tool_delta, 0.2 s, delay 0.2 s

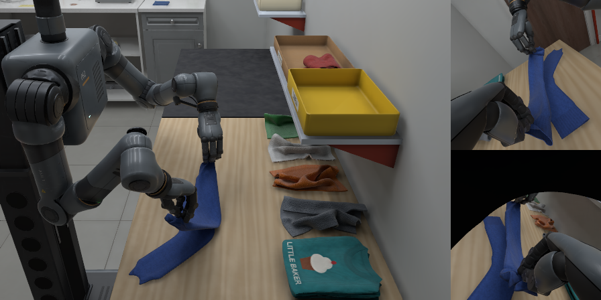R -116 659 792, 2 100 2, 66 -2 75, 0, tips 15 49 119, 24 52 124, 6 56 125, -13 49 121. L -53 659 1062, 0 100 -2, -24 2 97, 0, tips 17 -50 118, 24 -54 124, 6 -56 124, -13 -50 121. Base. Camera 782, 0 51 86, 100 0 0

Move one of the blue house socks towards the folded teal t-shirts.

R493460517501500500500t506524486i498480490m500487494r500500500 L527472521500500500500t505479488i498519491m500511495r500499500 B500500500
